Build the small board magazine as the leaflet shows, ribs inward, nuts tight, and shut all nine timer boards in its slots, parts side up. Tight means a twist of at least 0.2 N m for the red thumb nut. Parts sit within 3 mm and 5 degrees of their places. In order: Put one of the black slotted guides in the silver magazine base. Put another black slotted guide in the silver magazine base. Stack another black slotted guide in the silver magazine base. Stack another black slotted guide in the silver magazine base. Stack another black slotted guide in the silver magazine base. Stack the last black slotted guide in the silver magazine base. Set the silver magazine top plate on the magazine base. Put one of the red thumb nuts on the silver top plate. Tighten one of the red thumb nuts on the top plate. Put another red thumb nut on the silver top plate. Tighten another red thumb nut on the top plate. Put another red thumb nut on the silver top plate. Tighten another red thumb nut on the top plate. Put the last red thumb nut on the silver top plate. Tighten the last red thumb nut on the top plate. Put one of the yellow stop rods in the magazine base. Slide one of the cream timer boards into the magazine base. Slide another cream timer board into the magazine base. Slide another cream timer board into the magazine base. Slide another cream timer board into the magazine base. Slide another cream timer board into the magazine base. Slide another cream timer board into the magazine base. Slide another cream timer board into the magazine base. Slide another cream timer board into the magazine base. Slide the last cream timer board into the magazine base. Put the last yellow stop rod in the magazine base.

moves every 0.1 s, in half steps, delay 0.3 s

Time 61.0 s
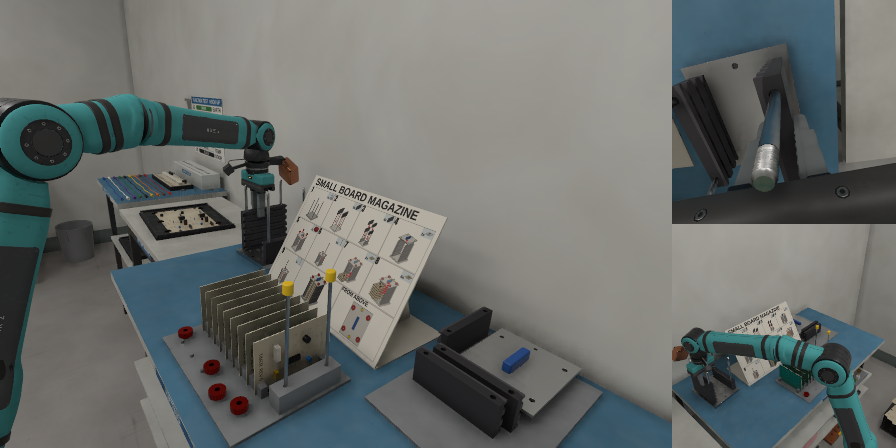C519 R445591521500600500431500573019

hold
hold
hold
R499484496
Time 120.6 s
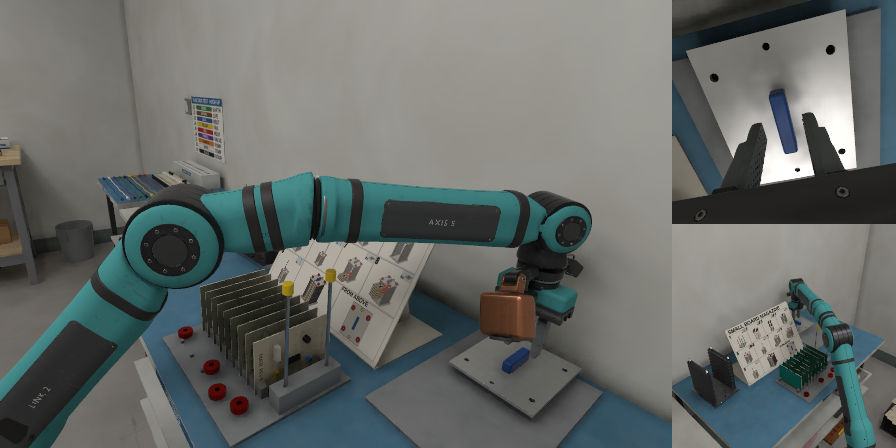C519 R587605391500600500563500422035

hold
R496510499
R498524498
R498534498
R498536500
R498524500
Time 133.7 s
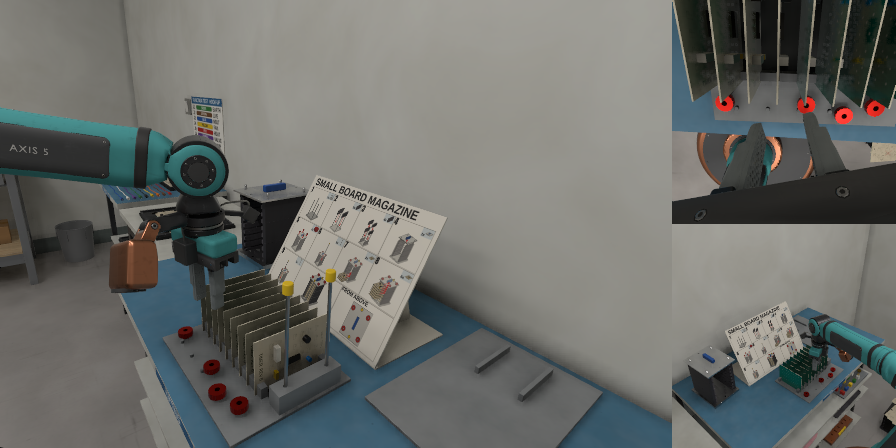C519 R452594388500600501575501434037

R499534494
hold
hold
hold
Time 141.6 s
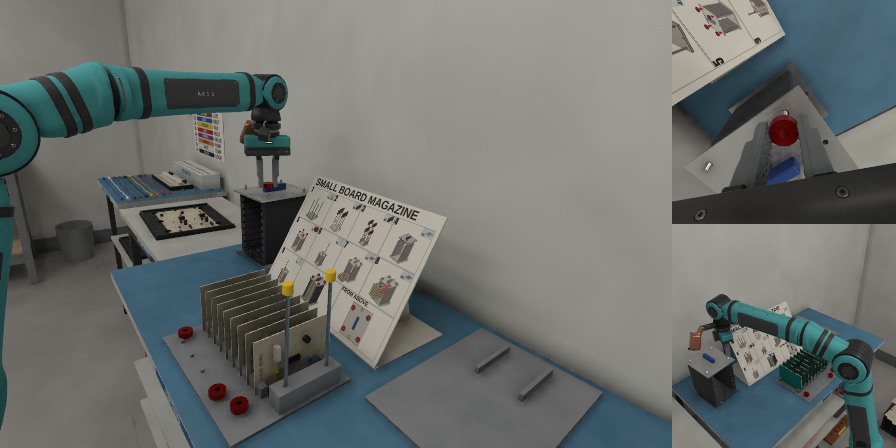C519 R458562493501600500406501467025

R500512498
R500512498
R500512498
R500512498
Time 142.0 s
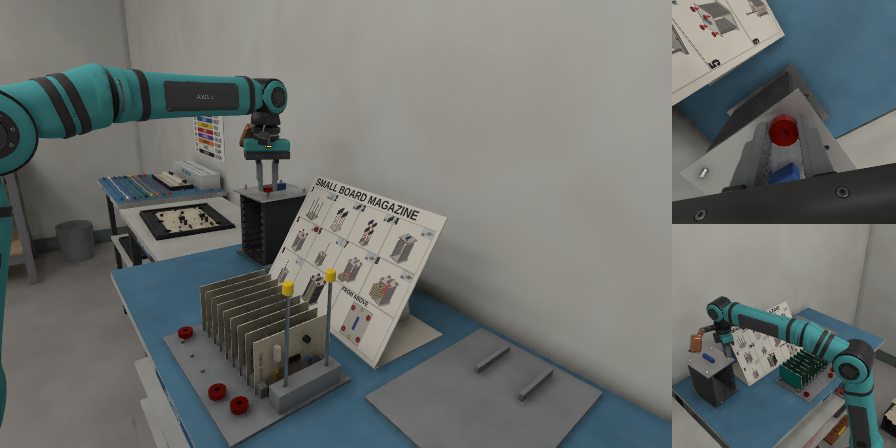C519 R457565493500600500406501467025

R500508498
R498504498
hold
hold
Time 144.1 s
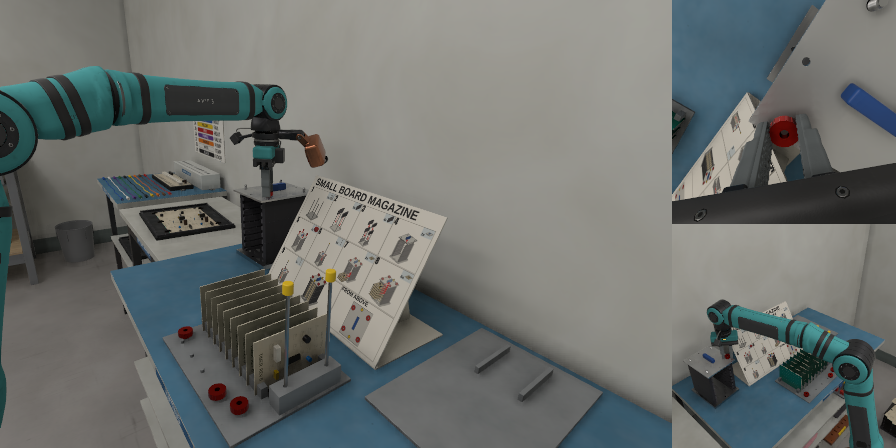C519 R457567493501600500521499598024

R500498498500642502500
R499498496502642502500
R499498496502642500500
R499498496500630500500
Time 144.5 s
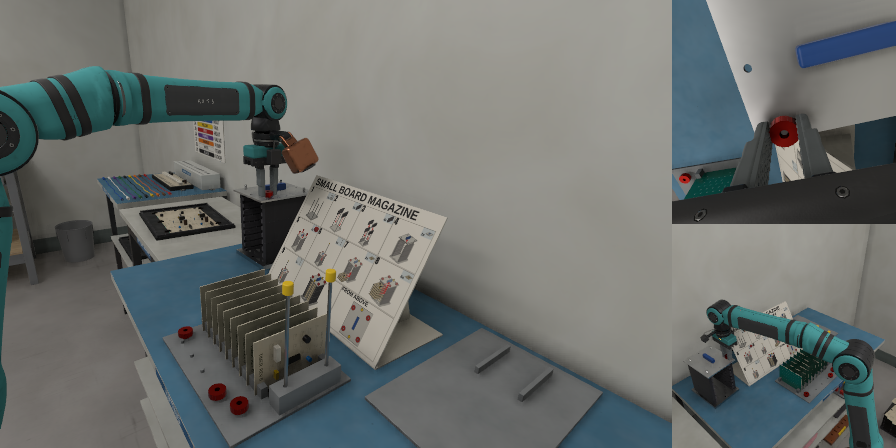C519 R457567494501600500586499551024

R497498496500592502500
R497498496500548502514
R497498496500518502510
hold
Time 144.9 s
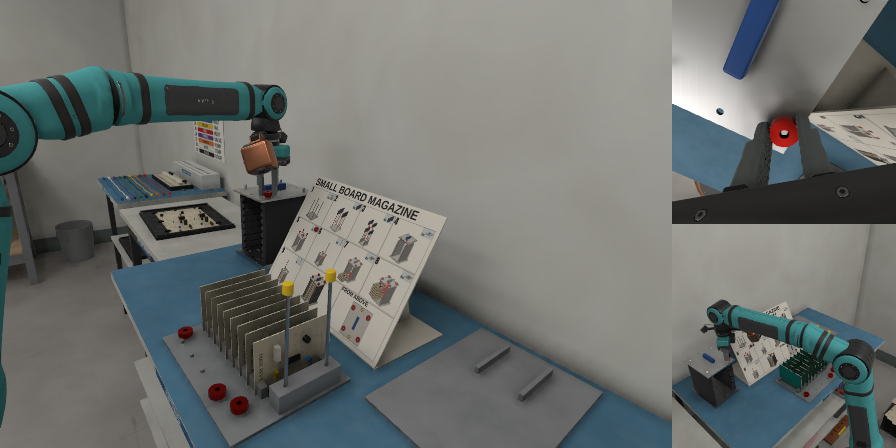C519 R458567494501600500597499475024

hold
hold
R500496498
hold
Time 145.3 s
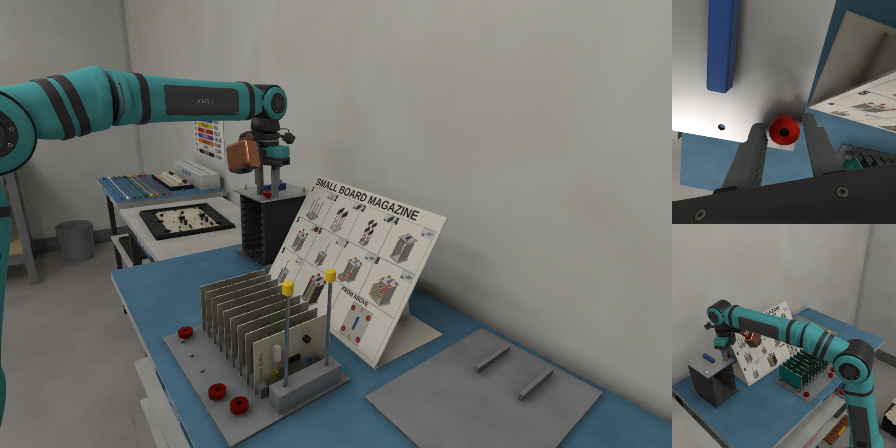C519 R457568493501600500593500462034

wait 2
R498498498500456500500
R498498498500410500500
R500498498500376498500
R500498498500364498500
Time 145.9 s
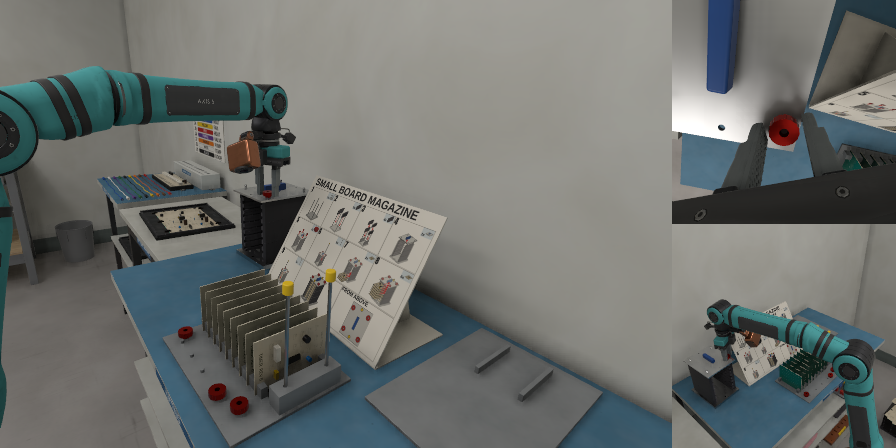C519 R457567493500600500593500463034

R500498498500360498500
R498498498500360498500
R498498498500360498500
R498496498500360498500
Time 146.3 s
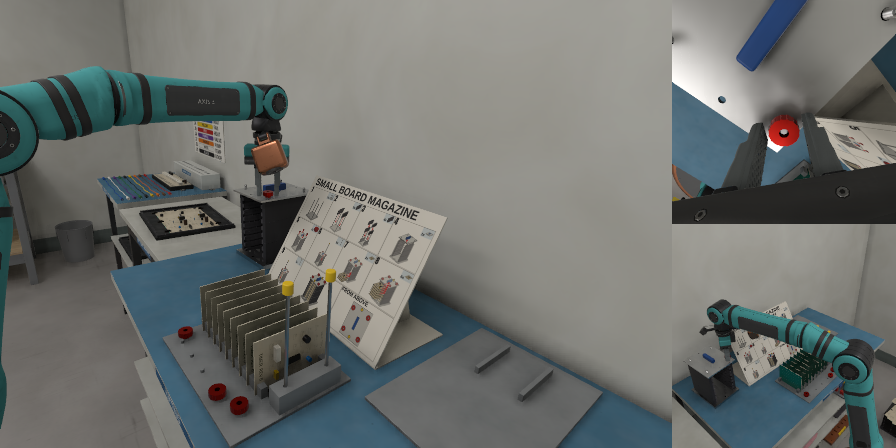C519 R458567493500600500595500530034

R500496498500360500500
R500496498500360500500
R500498498500360500500
R498498498500360500500
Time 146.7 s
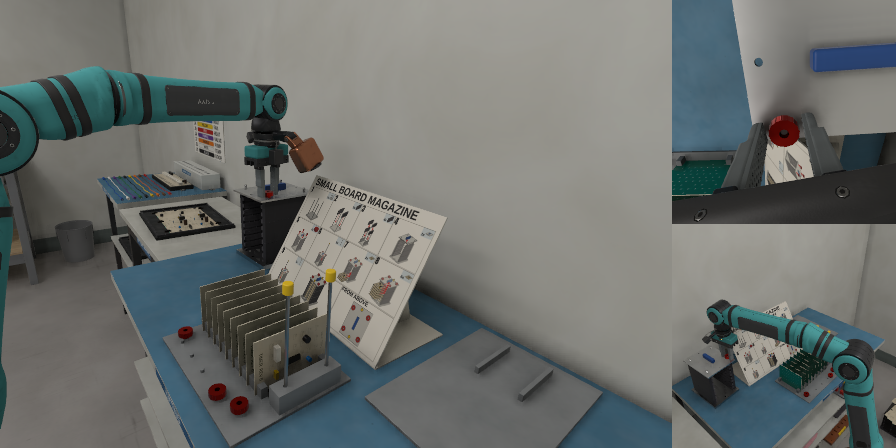C519 R457567494500600500544500590034

R498498498500360500500
R500498498500360500500
R499498496502360500500
R499498496502360500500
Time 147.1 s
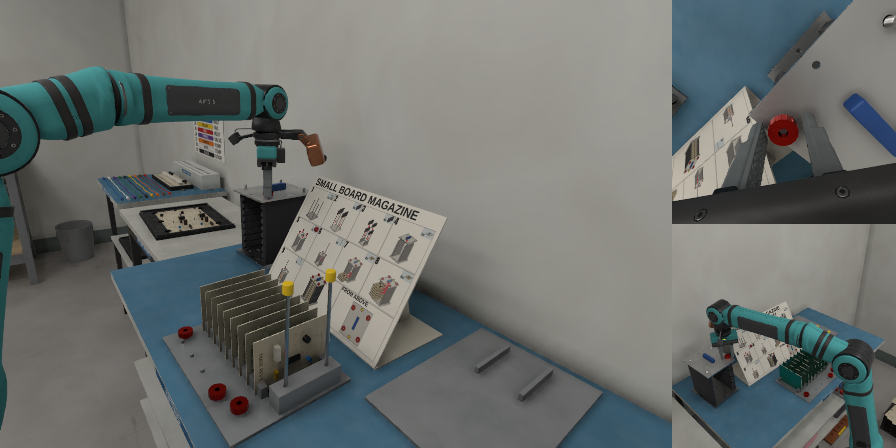C519 R457567494500600500465500594034

R499496496500360500500
R500496498500360500500
R500498500500360500500
R500498498500360500500
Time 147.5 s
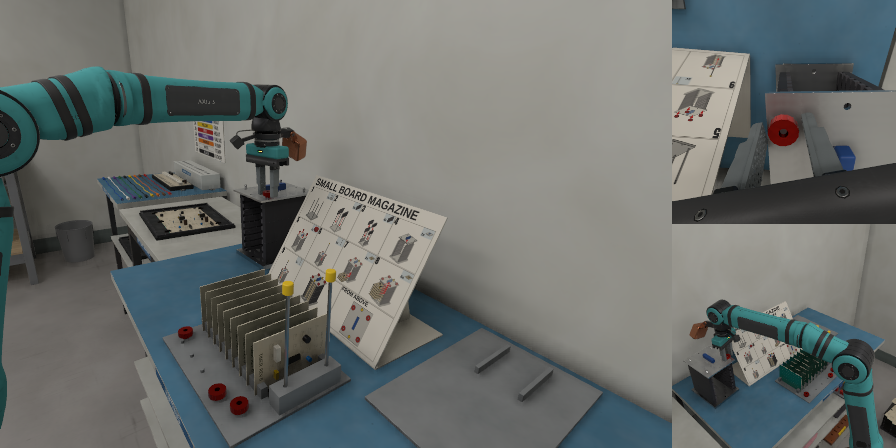C519 R457567493500600500408500539034

R498498498500360500500
R498498498500360500500
R500498498498360500500
R500498498498360500500
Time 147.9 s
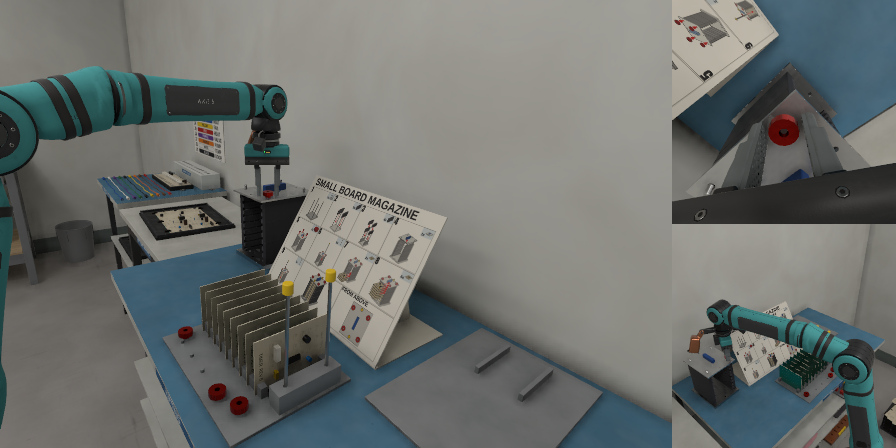C519 R457567493501600500408501460034

R500498498498360500500
R500496498500360500500
R500496498500360500500
R500496498498360500500
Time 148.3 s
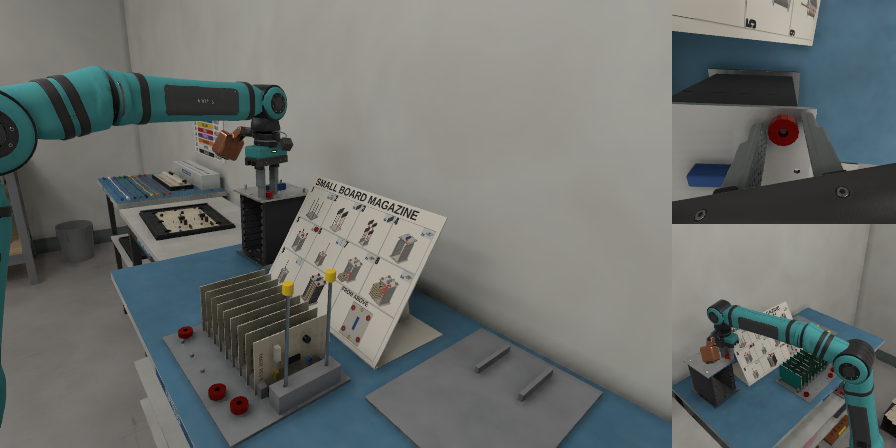C519 R457568493501600500465500406034

R498498500498380500500
R498498500498422500500
R498498498500464500479
hold
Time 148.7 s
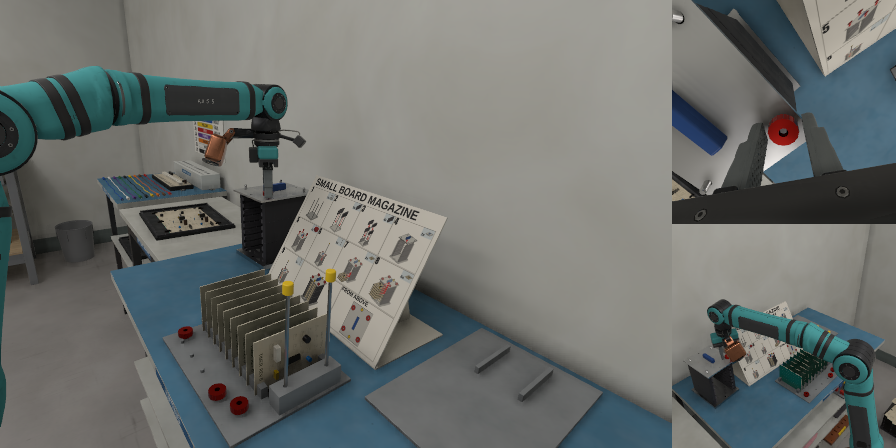C519 R458567493500600500544500410034

hold
hold
hold
hold
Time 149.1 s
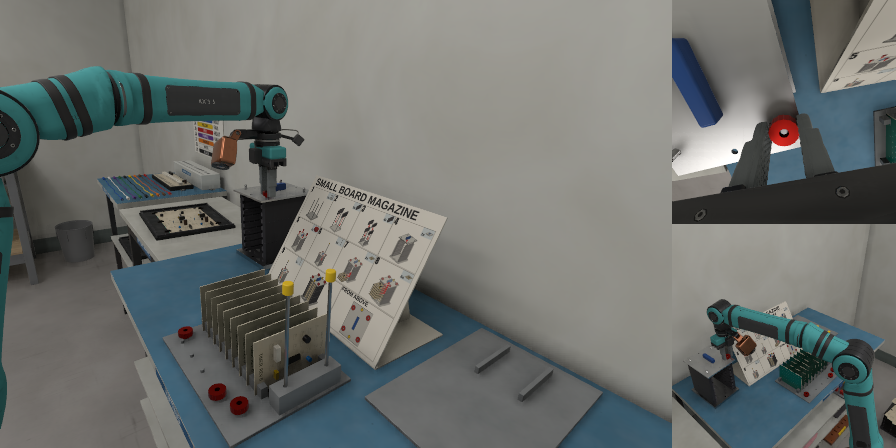C519 R458567493500600500564500423025

R498498498500544500500
R498498498500590500500
R498498498500626500500
R498498498500636500500
R498498498502638500500
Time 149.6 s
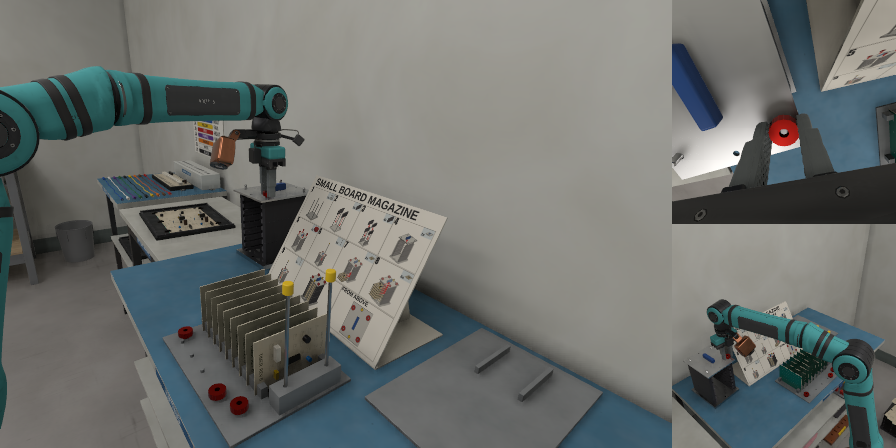C519 R458567493500600500548500412025

R498498498502640500500
R498498498502640500500
R498498498502640500500
R498498498502640500500
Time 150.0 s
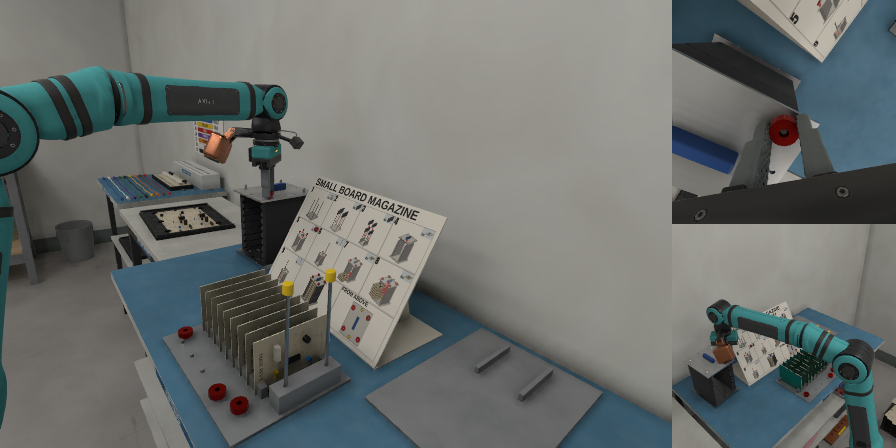C519 R458567493501600500471500404025

R498498498502640500500
R498498498502640500500
R498498498502640500500
R498498498502640500500
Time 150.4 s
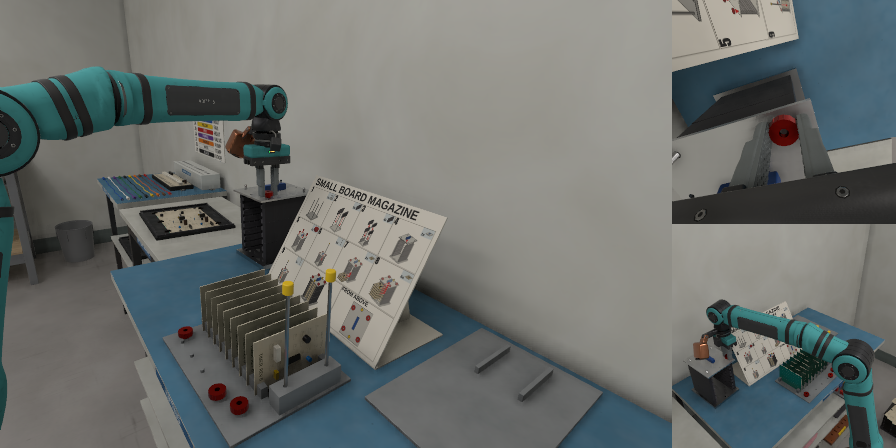C519 R458567493500600499410500455025

R498498498502640500500
R498498498502640498500
R498498498500640498500
R498498498500640500500
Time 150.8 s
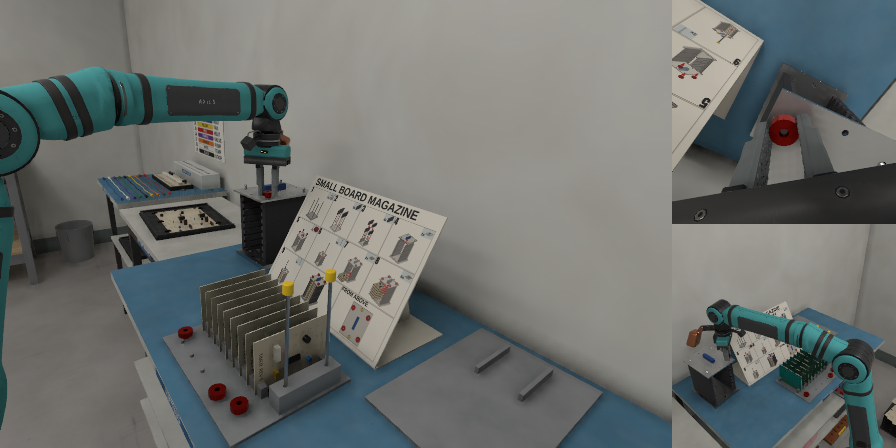C519 R457568493500600500406500534025

R498498498500640500500
R498498498500640500500
R500498498500640500500
R500498498500640500500
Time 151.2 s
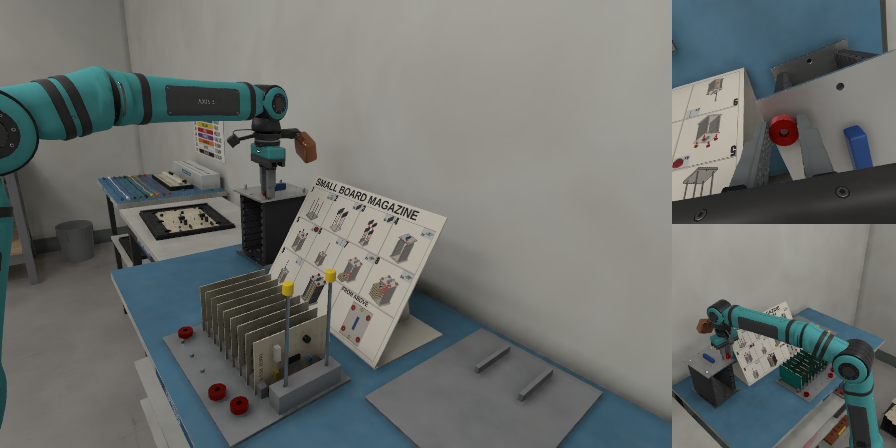C519 R457568493500600500460500592025

R500498498500640500500
R500498498500640500500
R498498498500640500500
R498498498500642500500
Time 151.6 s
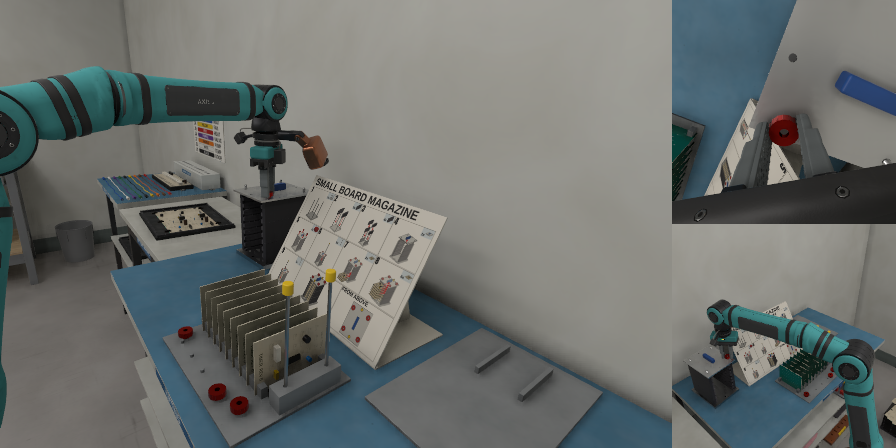C519 R457568493500600500539500592025

R498498498500640500500
R498498498500640500500
R500498498502640502500
R498498498502620502500
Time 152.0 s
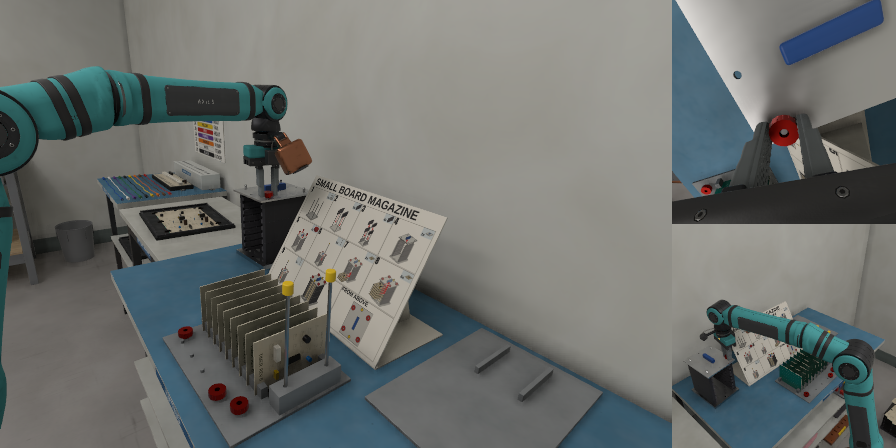C519 R457568494501600500594499535025

R498498498500578502500
R498498498500538500515
R498498498500512500509
hold
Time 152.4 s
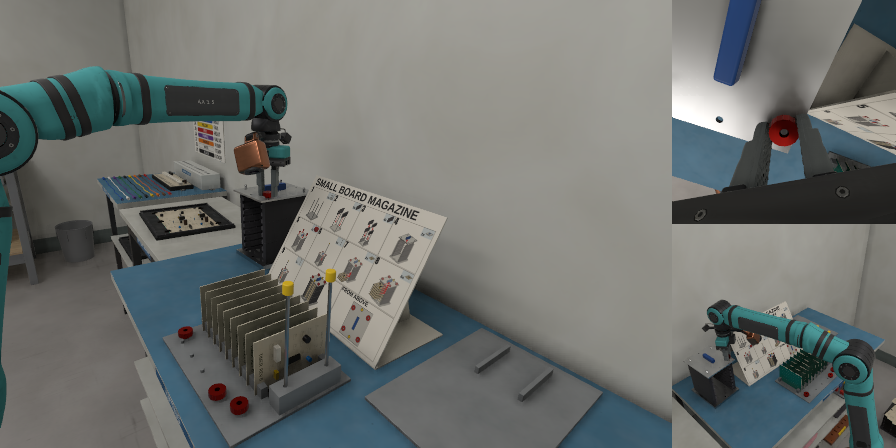C519 R458568493501600500595499467025

hold
hold
hold
R500498498500454500500
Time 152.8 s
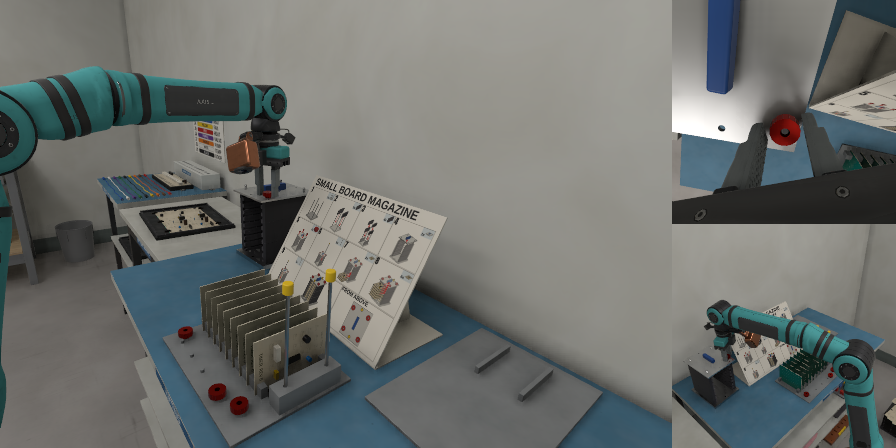C519 R457568494501600500593499462034

R500498498500410500500
R500498498500376500500
R500496498500364500500
R500496498500360498500
R498498498500360498500
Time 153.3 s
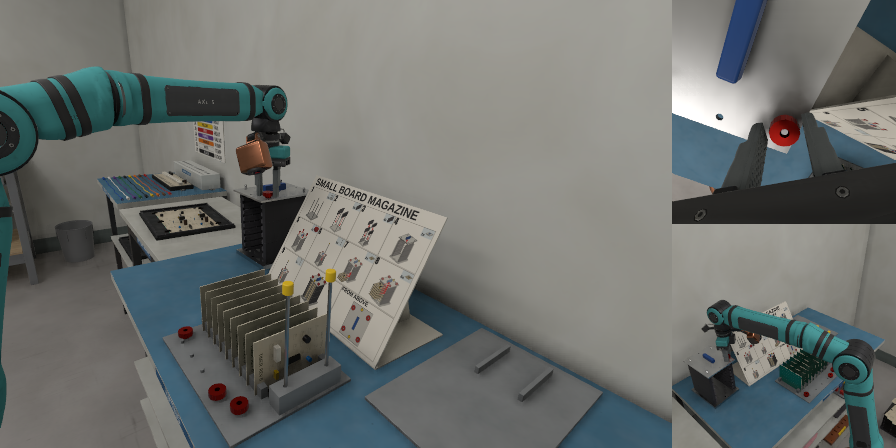C519 R457568494500600500600500501034

R498498498500360498500
R498498498500360498500
R500498498500360500500
R500498498500360500500
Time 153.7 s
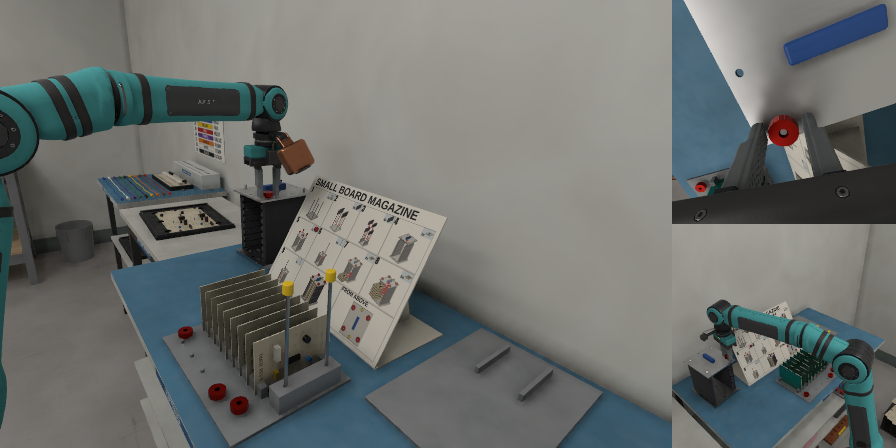C519 R457568494500600500569500573034

R500498498500360500500
R497496496500360500500
R497496496500360500500
R498496498502360500500
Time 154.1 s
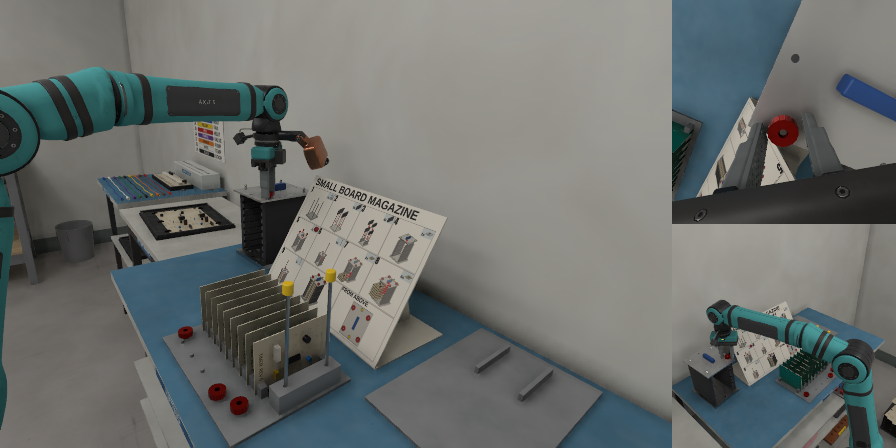C519 R458568494500600500495500600034

R500498498502360500500
R500498498502360500500
R500498498500360500500
R500498498500360500500
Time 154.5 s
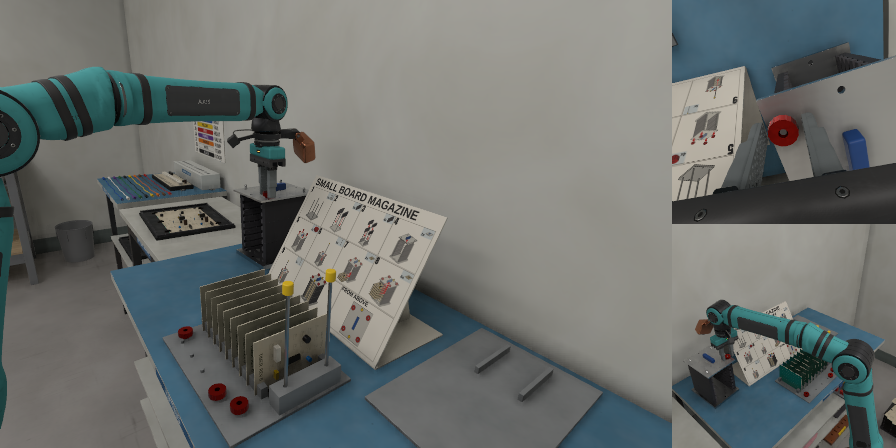C519 R457568494500600500424500565034

R500498498500360500500
R500498498500360500500
R500496498500360500500
R500496498500360500500
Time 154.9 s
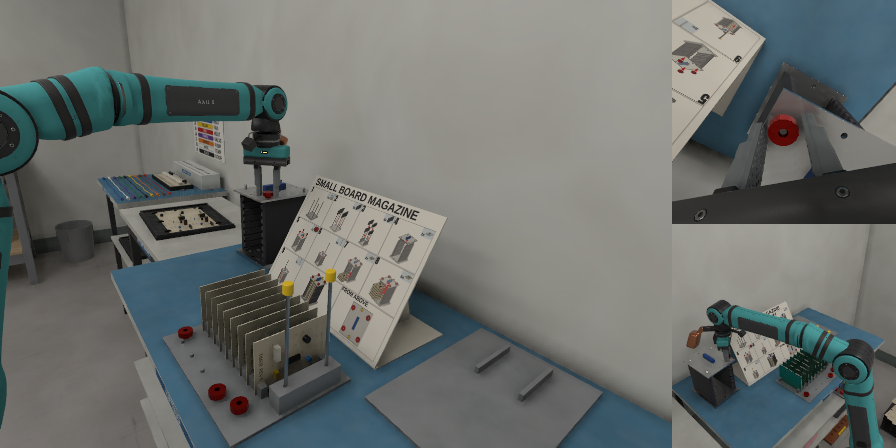C519 R457568494501600500401501490034

R500498498498360500500
R500498498498360500500
R498498498498360500500
R498498498500360500500
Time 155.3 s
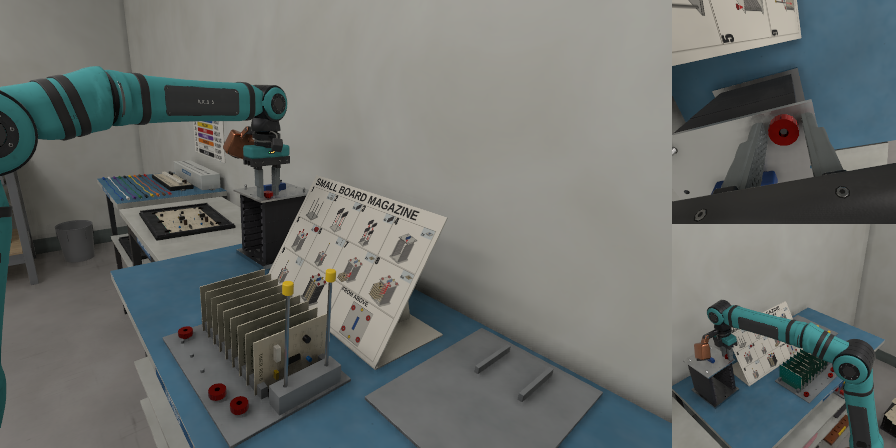C519 R457568493501600500439501421034

R498498498500360500500
R500498498500360500500
R500498498498380498500
R500498498498424498500
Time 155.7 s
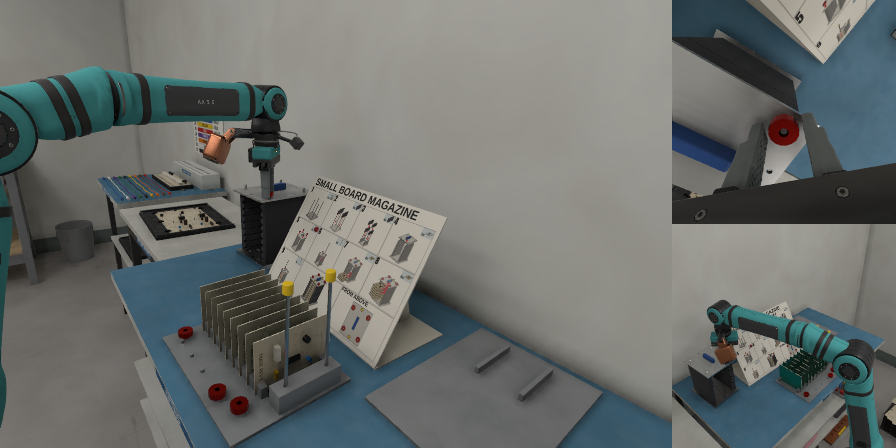C519 R457568493500600501516501401034

R500496498498464500479
hold
R500496498500498500500
hold
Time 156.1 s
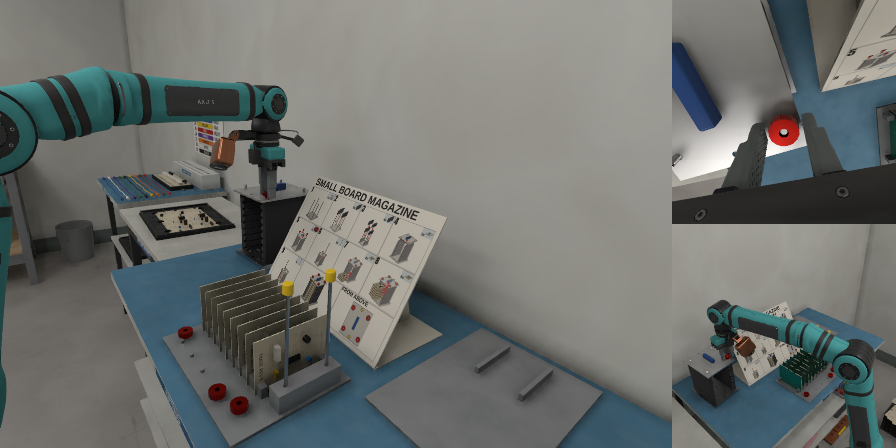C519 R457568493500600500563500423026

hold
hold
R500498498500546500500
R500498498502590500500
R500498498502624500500
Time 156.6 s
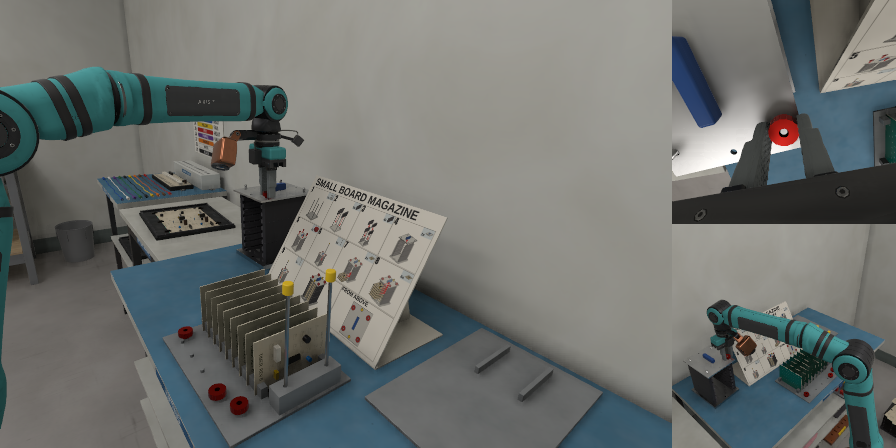C519 R457568493500600500564500423026

R500498498502636500500
R500498498502638500500
R500498498502640500500
R500498498502640500500
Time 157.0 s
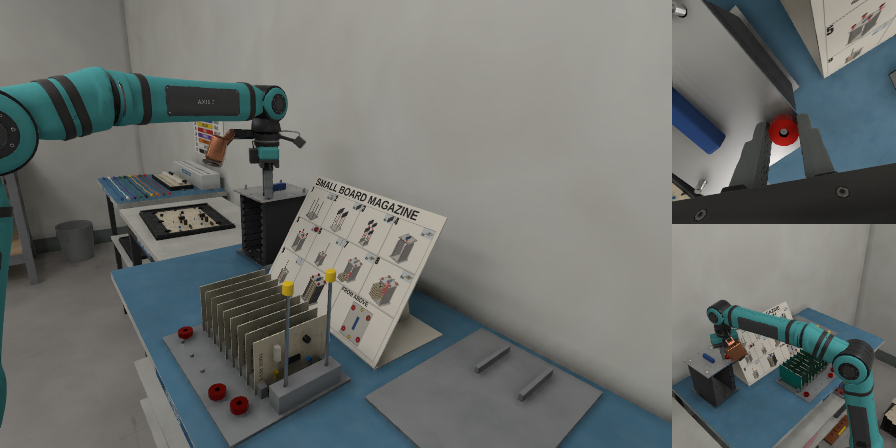C519 R457568493500600500510500401026

R500498498502640500500
R500498498502640500500
R500498498502640500500
R500498498502640500500
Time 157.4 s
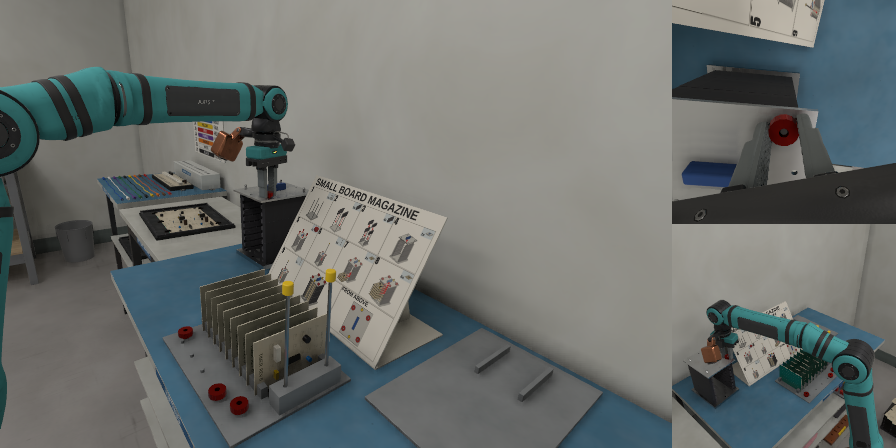C519 R457568493500600500435500424026

R500498498502640500500
R500498498502640500500
R498498498500640500500
R498498498500640500500
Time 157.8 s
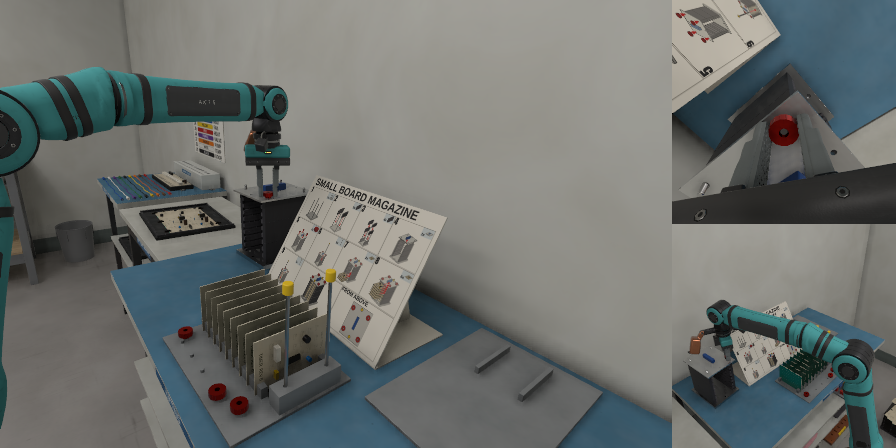C519 R457568494500600500400500494026

R498498498500640500500
R498498498500640500500
R498498498500640500500
R498498498500640500500
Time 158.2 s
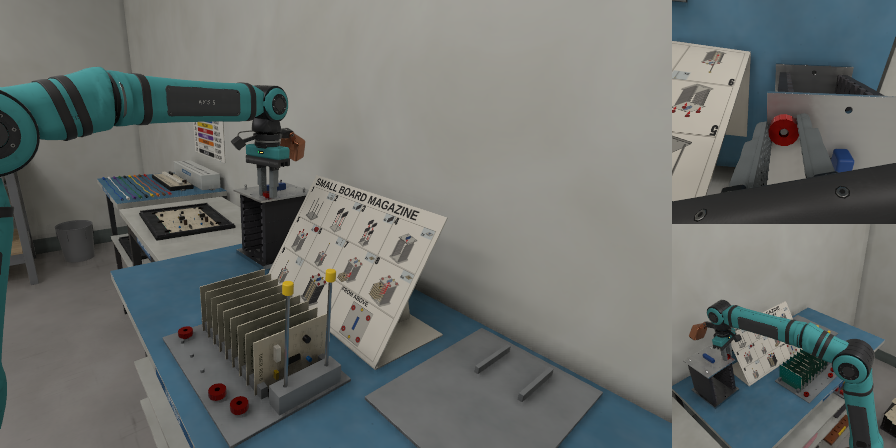C519 R458568494500600500427500568026

R498498498500640500500
R498498498500640500500
R498498498500640500500
R498498498500640500500
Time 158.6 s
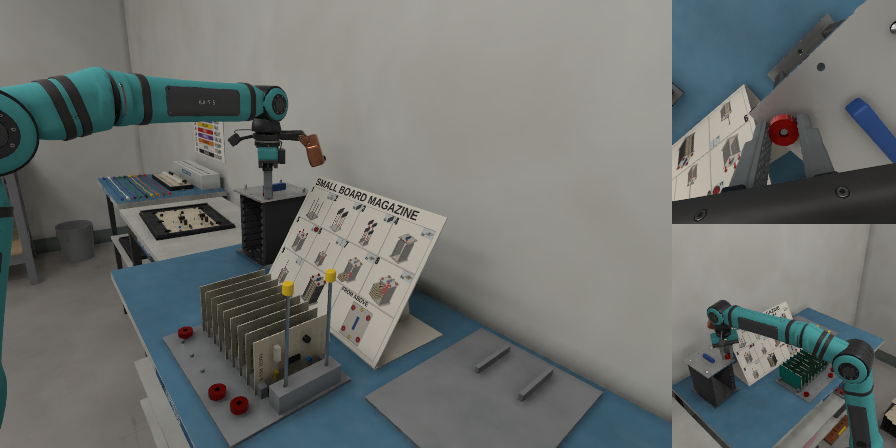C519 R458568493500600500499500600026

R498498498500640500500
R498498498502640500500
R498498498502640500500
R498498498502640500500
